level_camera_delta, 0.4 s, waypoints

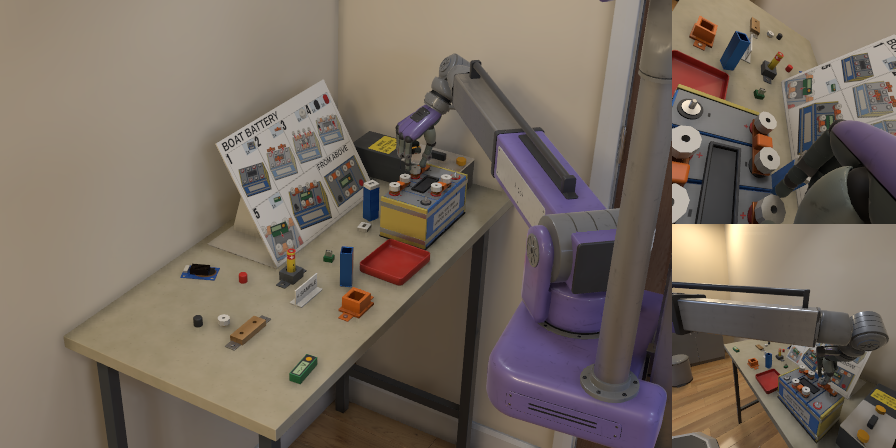R 188 1107 2172, 0 100 1, -88 1 -47, 8, tips 15 28 122, 15 66 123, 7 36 87, -9 31 78, -18 32 70. Base. Camera 1245, 0 50 86, 100 0 0

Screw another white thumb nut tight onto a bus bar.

R500502499498469499496t500506499i500498500m500500498r500500499l501500499 B500500500
